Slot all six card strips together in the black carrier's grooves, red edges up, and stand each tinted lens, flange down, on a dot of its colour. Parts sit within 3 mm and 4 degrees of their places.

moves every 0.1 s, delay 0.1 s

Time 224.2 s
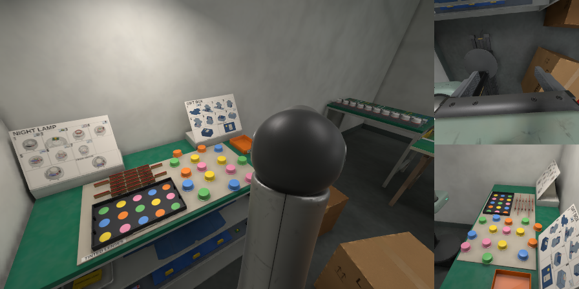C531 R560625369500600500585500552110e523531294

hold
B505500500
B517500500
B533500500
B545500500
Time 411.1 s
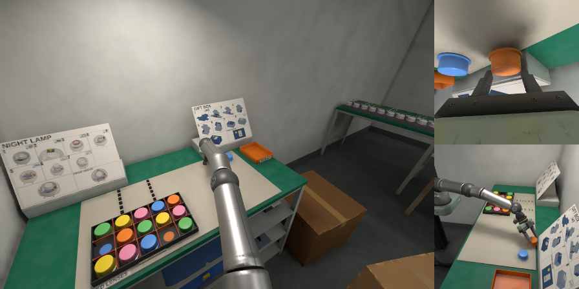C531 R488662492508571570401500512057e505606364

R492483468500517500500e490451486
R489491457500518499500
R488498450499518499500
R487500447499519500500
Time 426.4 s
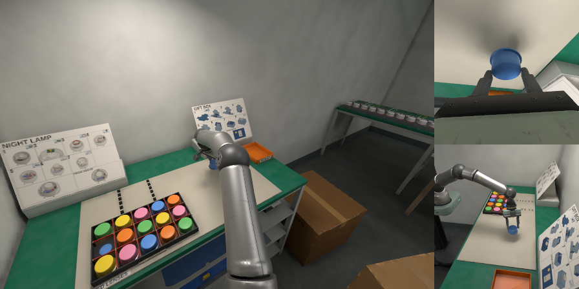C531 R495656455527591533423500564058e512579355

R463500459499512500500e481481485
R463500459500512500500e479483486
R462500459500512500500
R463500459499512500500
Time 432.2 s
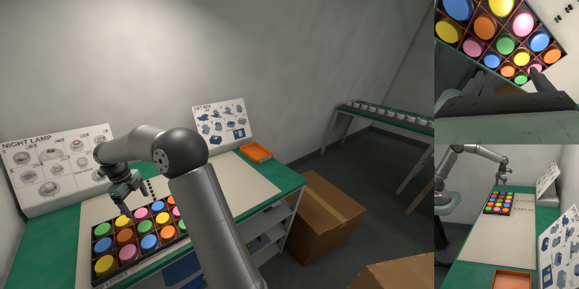C531 R428637364521598495524500597091e484548319

R536499523502500505500
R536500523502500505500
R536500522501500505500
R536500523501500505500
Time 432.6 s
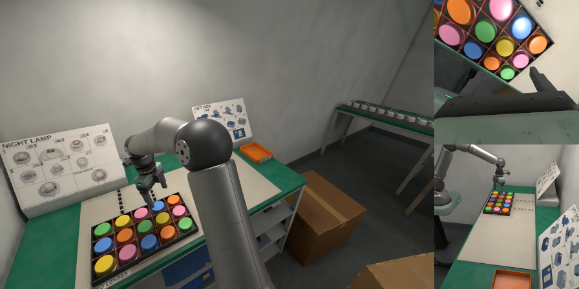C531 R444636374513599497524500597091e495543317

R537500523501501505500
R536501522501501505500
R535503521501500505500
R531508520502500505500
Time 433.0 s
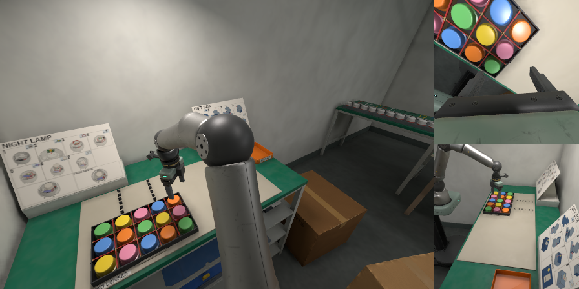C531 R461637384505600498524500597091e504541317

R525515517502500504500
R518517511
R512512507500500501500
R506507504
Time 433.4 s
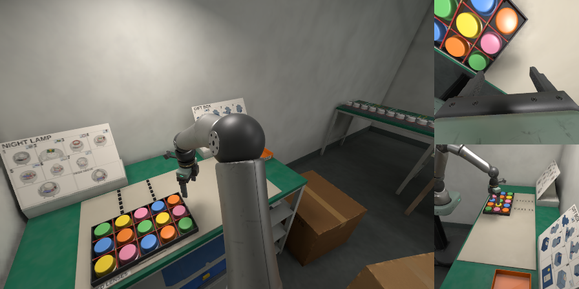C531 R471643391500600500524500597091e510542320

hold
R500500500
hold
hold
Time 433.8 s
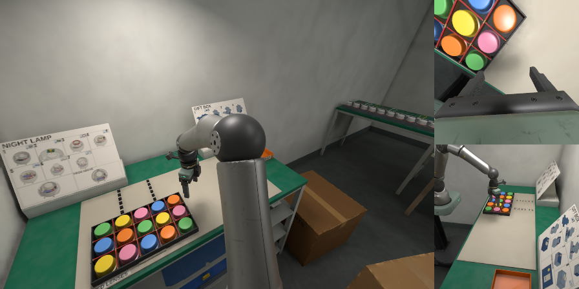C531 R472644391500600500524500597091e510543321

hold
hold
hold
hold
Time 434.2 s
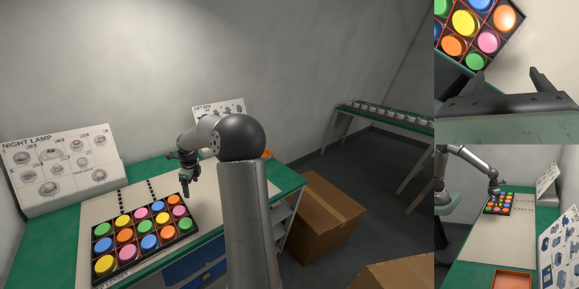C531 R472644391500600500524500597091e510543321

hold
hold
hold
hold
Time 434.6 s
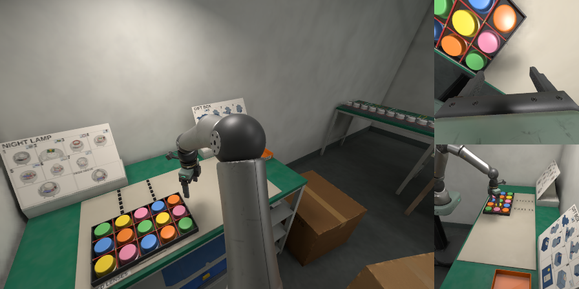C531 R472644391500600500524500597091e510542321

done
